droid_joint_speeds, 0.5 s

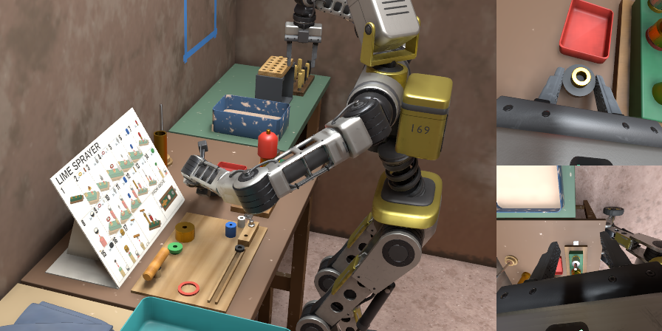R joints 109 78 -84 119 -74 110 121, 334 -335 292, 0 0 -100, -97 -23 0, 64. L joints 59 42 -82 85 115 -46 112, 469 71 35, 2 -75 -66, -100 -3 0, 47. Torso joints 396. Base. Camera -106 1689 1021, 25 -85 -47, -95 -30 4

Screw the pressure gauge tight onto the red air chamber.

[0.00, 0.00, 0.00, 0.00, 0.00, 0.00, 0.00, 0.42, 0.50, -0.13, -0.35, 0.20, -0.62, -0.28, 0.90, 0.68, 0.000, 0.000, 0.000, 0.000]
